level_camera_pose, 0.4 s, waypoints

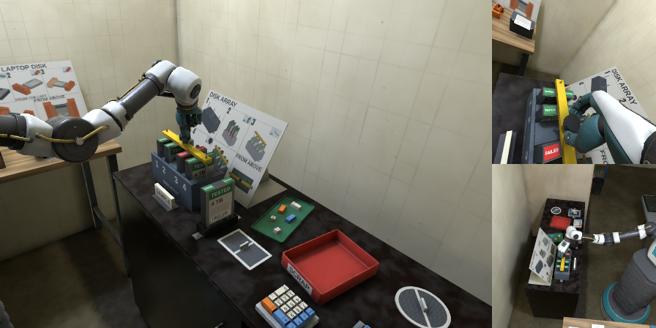R -173 439 959, 0 100 0, -11 0 99, 32, tips 15 25 124, 24 73 125, 5 71 125, -10 40 62, -22 40 55. Base. Camera 638, 3 48 87, 100 -6 0
R457610490500600500489500599032t500500500i500500500m500500500r500500500l500500500 B500500500

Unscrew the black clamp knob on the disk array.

R456610490500600500489500599038t501495500i500502500m500502500r500500502l500500501
